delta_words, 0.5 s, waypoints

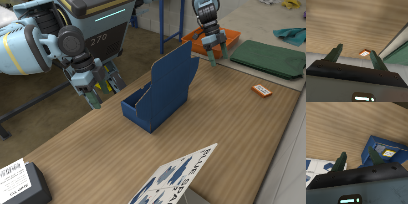R -193 433 501, 20 98 -5, 20 0 98, 66. L 289 472 788, 32 87 -38, 75 1 66, 84. Base. Camera 595, -2 68 74, 100 4 0

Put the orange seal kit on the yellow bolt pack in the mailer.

R right 0 L right 162 down 13 near 45 tipnear 9 cw 3 tipright 8 open 7 B500500500
